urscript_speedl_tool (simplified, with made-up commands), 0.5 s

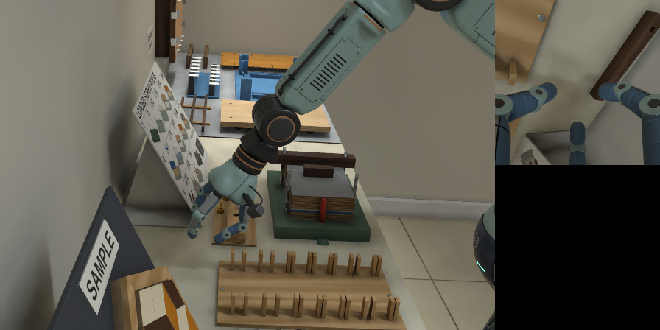R -45 576 1027, -47 88 -1, -88 -47 3, 51, tips 0 -34 147, 29 17 146, -29 17 146. Base. Camera 671, 3 40 92, 100 -7 0

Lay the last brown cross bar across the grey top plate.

speedl(in_tool([0.000, 0.000, 0.000, 0.00, 0.00, 0.00]), a=5)
rq_move(163)
set_thumb([0.000, 0.000, 0.000])
set_index([0.000, 0.000, 0.000])
set_middle([0.000, 0.000, 0.000])
set_base([-0.014, 0.096, 0.000])
